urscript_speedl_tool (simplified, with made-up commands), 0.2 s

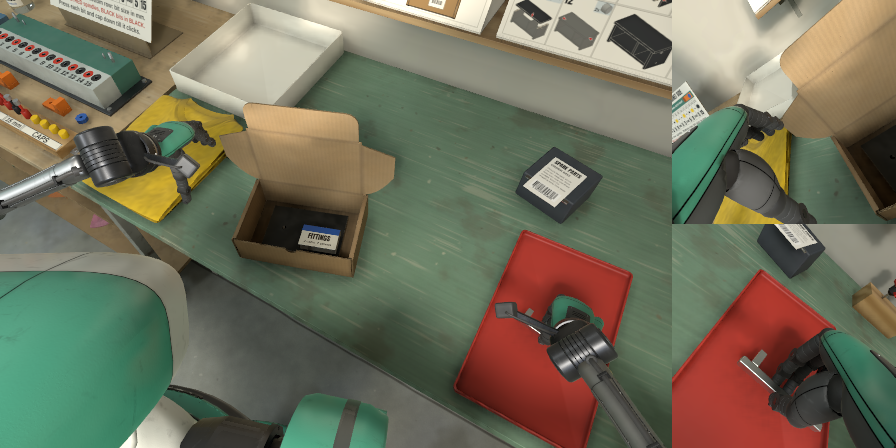R 323 785 282, -1 100 1, 55 0 84, 4, tips 15 35 124, 21 56 125, 4 53 125, -13 51 122, -27 51 110. L -280 597 528, 4 99 16, -23 17 -96, 96, tips 15 12 123, 21 -105 124, 4 -107 125, -12 -107 122, -27 -101 104. Base. Camera 838, -5 83 56, 100 6 0

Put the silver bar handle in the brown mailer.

right: speedl(in_tool([0.000, 0.000, 0.000, 0.00, 0.00, 0.00]), a=5)
right: rq_move(255)
right: set_thumb([-0.007, -0.003, 0.002])
right: set_index([0.000, 0.000, 0.000])
right: set_middle([0.000, 0.000, 0.000])
right: set_ring([0.003, -0.008, -0.004])
right: set_little([0.000, 0.000, 0.000])
left: speedl(in_tool([0.000, 0.000, 0.000, 0.00, 0.00, 0.00]), a=5)
left: rq_move(0)
left: set_thumb([0.000, 0.000, 0.000])
left: set_index([0.000, 0.000, 0.000])
left: set_middle([0.000, 0.000, 0.000])
left: set_ring([0.000, 0.000, 0.000])
left: set_little([0.000, 0.000, 0.000])
set_base([0.000, 0.000, 0.00])
